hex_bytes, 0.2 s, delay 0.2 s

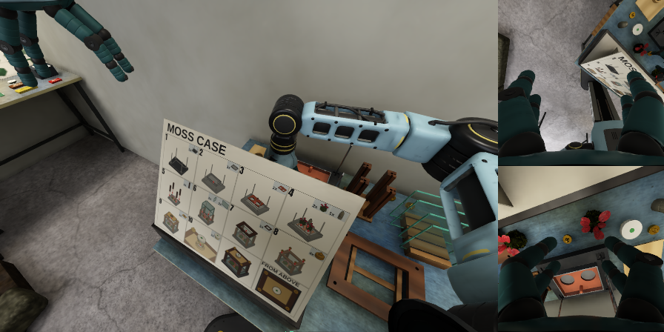R 82 434 334, 1 100 -1, -68 1 73, 59, tips 19 -38 131, 19 38 131, -19 38 131, -19 -38 131. L -276 118 316, 0 100 0, 99 0 15, 112, tips 19 66 131, 19 -66 131, -19 -66 131, -19 66 131. Base. Head -8 48. Camera 599, 0 74 67, 100 0 0

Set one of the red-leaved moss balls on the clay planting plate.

80780187D80480381B7758008008008008008008008008008008008008017FC801800800800000800800800800800800800800800800800800800800800800800
